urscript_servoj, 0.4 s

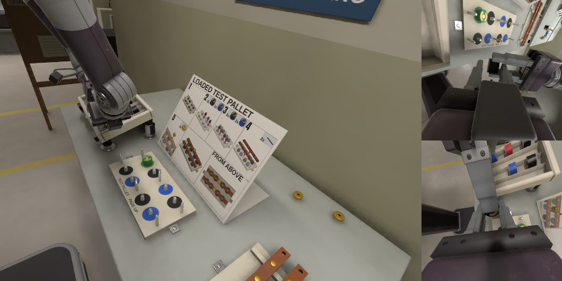R joints 6 40 27 93 64 49 27, 446 -76 167, -1 69 -72, 100 1 0, 32. L joints -12 25 57 69 75 47 -51, 446 -55 174, 1 -73 -69, 0 -69 73, 39. Torso joints 853. Base. Camera 343 -669 514, 54 62 -57, 80 -59 11
servoj([0.1053, 0.6917, 0.4649, 1.6275, 1.1253, 0.8611, 0.4730]) # right
rq_move(169) # right
servoj([-0.2099, 0.4310, 0.9973, 1.2092, 1.3110, 0.8220, -0.8820]) # left
rq_move(149) # left
set_torso([0.853])
set_base([0.000, 0.000, 0.0000])

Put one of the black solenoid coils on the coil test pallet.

servoj([0.1564, 0.7353, 0.4314, 1.5852, 1.0031, 0.8052, 0.5411]) # right
rq_move(255) # right
servoj([-0.1533, 0.3763, 0.9826, 1.2817, 1.2964, 0.8090, -0.7755]) # left
rq_move(146) # left
set_base([0.000, 0.000, -0.0004])
